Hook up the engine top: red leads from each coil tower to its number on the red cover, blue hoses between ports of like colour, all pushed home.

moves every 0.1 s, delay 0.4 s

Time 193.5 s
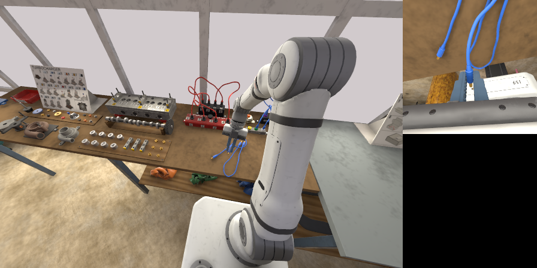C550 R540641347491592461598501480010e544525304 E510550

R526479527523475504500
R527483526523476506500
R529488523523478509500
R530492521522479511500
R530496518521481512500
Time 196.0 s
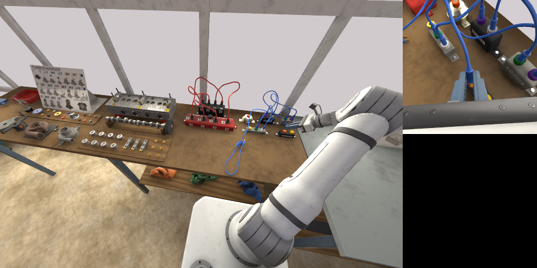C549 R629646387450574544567501575010e602551309 E510550

R494510508
R496511507
R499508502
R502503497
R504499495
R506498494
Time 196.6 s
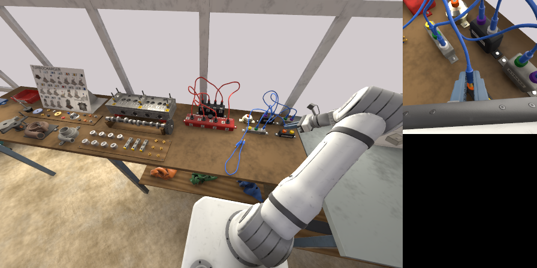C550 R628649389450574544567501575010e602553311 E510550

R508498492
R509500491
R507500494
R502498498
R499495501
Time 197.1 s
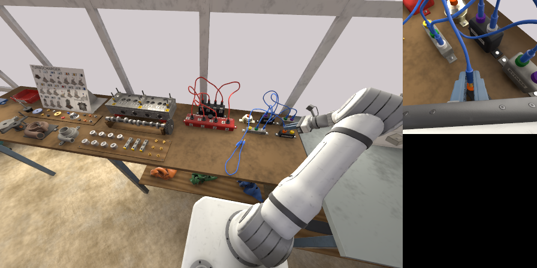C550 R630650388449574545567501575010e603553310 E510550

R497492502
R498490502
R499493501
hold
hold
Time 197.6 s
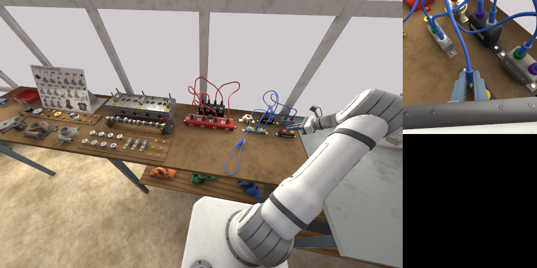C549 R631649386450574544567501575010e603552309 E510550

R498500502506500506500
R496501503511500511500
R497502503513500514500
R498502502513500514500
R500502501512500514500
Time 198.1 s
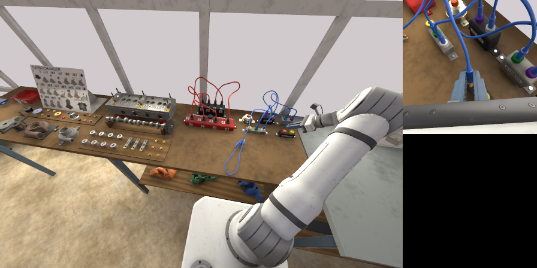C549 R630646387447571546567500575010e604552309 E510550

R501502500511500512500
R501502500507500508500
R500502499
R500503499
R500504499
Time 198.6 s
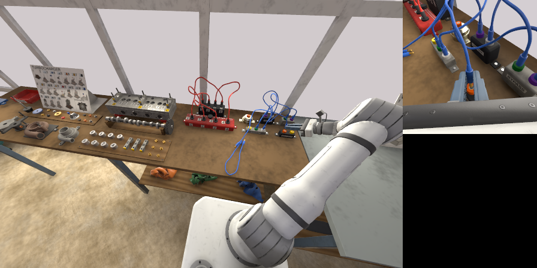C549 R629648388433544559566500575010e612563309 E510550

R501504499
R502503498
R503502498
R503503497
R503504497
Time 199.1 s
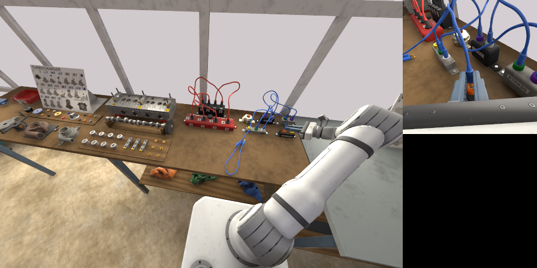C550 R630649388432541560566500575010e614565309 E510550

R503506497
hold
hold
R501502499
R499499501
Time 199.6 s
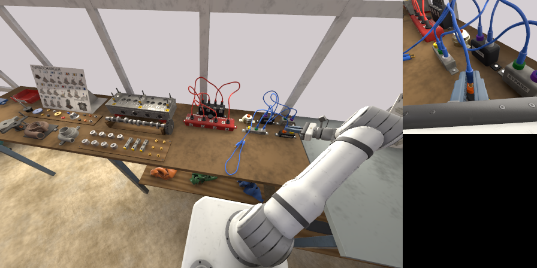C549 R630650388431539561566500575010e615566309 E510550

hold
R499499501
hold
R500500500
hold
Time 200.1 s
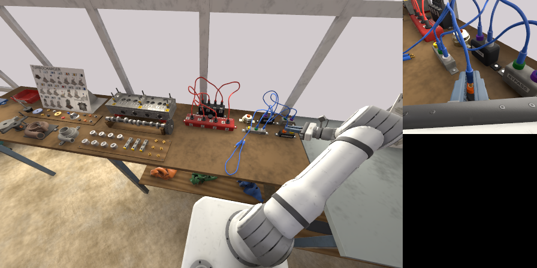C549 R630650388432541560566500575010e613565309 E510550

hold
R500500500500500500508
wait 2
R500500499
R501500499
R502500498500500500508
R503500497
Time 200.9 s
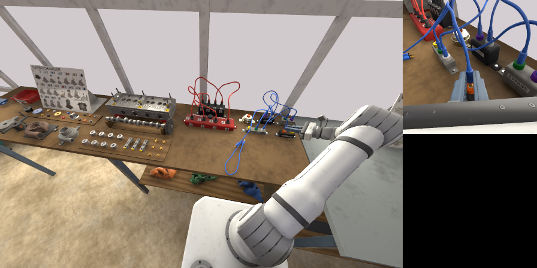C549 R630650388432541560566500575011e613565309 E510550

R503500497
R502502498
R501503499
hold
hold
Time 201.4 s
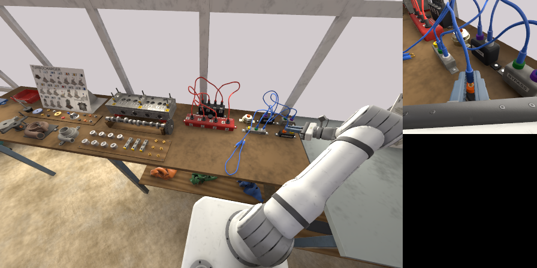C550 R630650387432541560566500575012e614565309 E510550

R501502499
R501500498
hold
R500499499
hold
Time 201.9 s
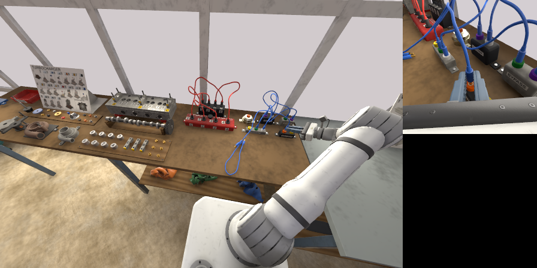C549 R631650387432541560566500575012e614565309 E510550

R499498500500500500500
R499500501
R499502501
R500505500
R500506500
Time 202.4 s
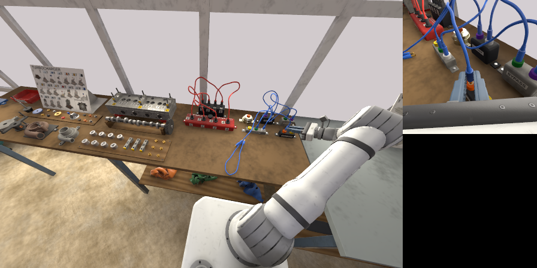C550 R631649387432541560566500575012e614565309 E510550

R500505500
R500505500
hold
hold
R500504500499500499490
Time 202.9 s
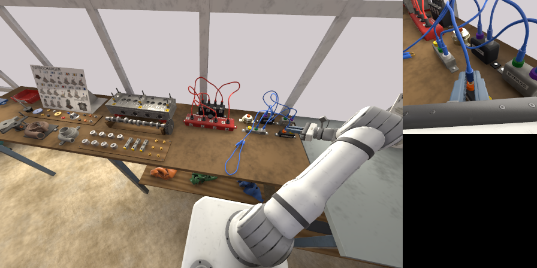C549 R631650387432541561566500575012e615566309 E510550

hold
R499507499
R498510498498500499500
R497513498497500499500
R497513498496500499500
R497516498
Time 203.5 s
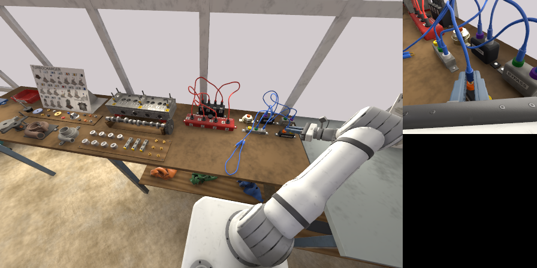C549 R631650387432540561566499575011e615566309 E510550

R496519498
R496519498
R496516498
R497507499496498499500
R499498500497498500500
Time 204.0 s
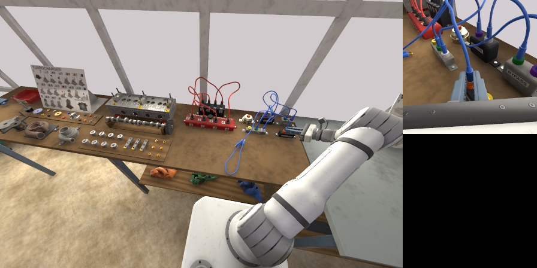C549 R631652387433540562567499574011e615567310 E510550

R499496500498499500500
hold
hold
R499496500501500501510
R499496500501500501506
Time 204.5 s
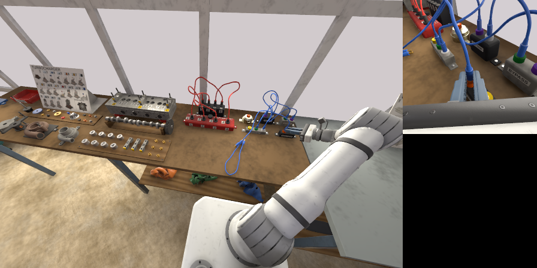C550 R631652386432542560567500575011e614566309 E510550

hold
hold
hold
hold
R499500500496500495500
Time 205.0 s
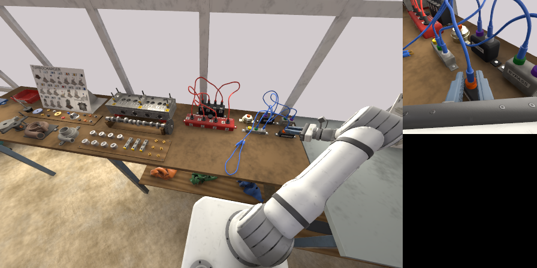C549 R631652387432542561567500575021e614566309 E510550

R498501502487500485500
R498499502486500484483
R499498501493500491500
hold
hold
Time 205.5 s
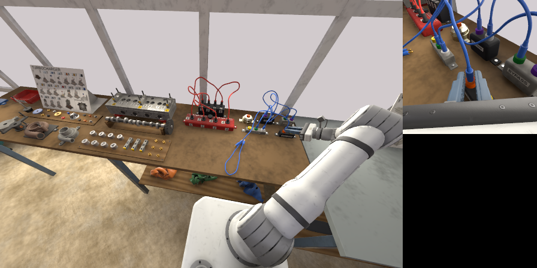C550 R630652387437553557567500575017e611562309 E510550

hold
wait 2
R498505499495500495500
R497509499492500492500
R496514499493499494500
R496517498
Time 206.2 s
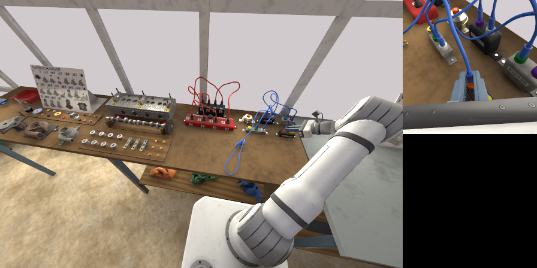C550 R630652387441561553567500574011e608558310 E510550

R496518498500499503500
R497518498502500506500
R496517499498500502500
R495514500493499496500
R497507500495499497500
